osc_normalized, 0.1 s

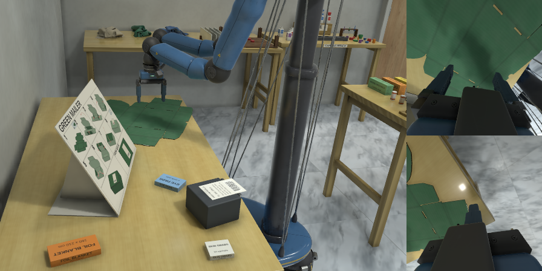R 541 -303 81, 5 0 -100, 0 -100 0, 0. L 482 30 103, 0 0 -100, -90 -44 0, 94. Base. Camera 55 1596 671, 11 -91 -41, -99 -15 6

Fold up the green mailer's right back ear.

[0.074, 0.128, -0.068, 0.000, 0.000, 0.000, 0.99, -0.012, 0.017, -0.086, -0.008, -0.010, -0.225, -1.00, 0.000, 0.000, 0.000]
